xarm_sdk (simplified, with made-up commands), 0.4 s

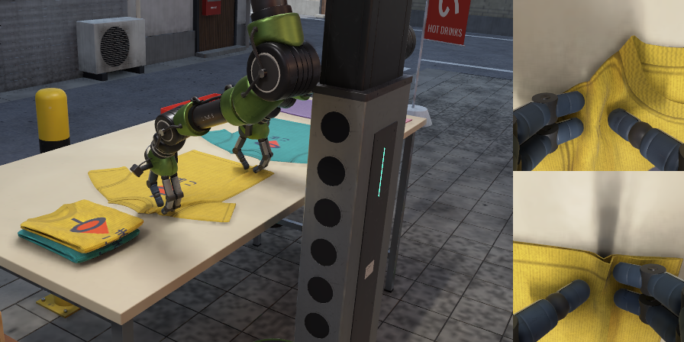R 288 -197 16, 0 5 -100, -98 -19 -1, 18, tips 0 -15 141, 12 20 144, -12 19 144. L 296 167 16, 0 -5 -100, 97 -24 1, 18, tips 0 16 142, 12 -19 144, -12 -19 144. Base. Camera -601 1137 603, 51 -78 -35, -83 -56 4
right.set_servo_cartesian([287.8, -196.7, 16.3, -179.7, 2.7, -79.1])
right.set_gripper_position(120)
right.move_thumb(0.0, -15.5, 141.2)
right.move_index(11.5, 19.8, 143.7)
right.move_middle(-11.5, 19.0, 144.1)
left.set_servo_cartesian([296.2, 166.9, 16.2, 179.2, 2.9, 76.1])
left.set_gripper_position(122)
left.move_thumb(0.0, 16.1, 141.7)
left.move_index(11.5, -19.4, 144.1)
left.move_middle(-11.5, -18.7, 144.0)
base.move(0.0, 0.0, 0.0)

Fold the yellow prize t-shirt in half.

right.set_servo_cartesian([287.0, -196.6, 13.7, -179.6, 2.8, -79.1])
right.set_gripper_position(101)
right.move_thumb(0.0, -15.3, 144.1)
right.move_index(11.5, 17.5, 145.6)
right.move_middle(-11.5, 16.6, 145.0)
left.set_servo_cartesian([295.5, 166.3, 13.3, 179.0, 2.9, 76.0])
left.set_gripper_position(106)
left.move_thumb(0.0, 15.4, 143.5)
left.move_index(11.5, -17.1, 145.6)
left.move_middle(-11.5, -16.6, 145.3)
base.move(0.1, 0.0, 0.0)
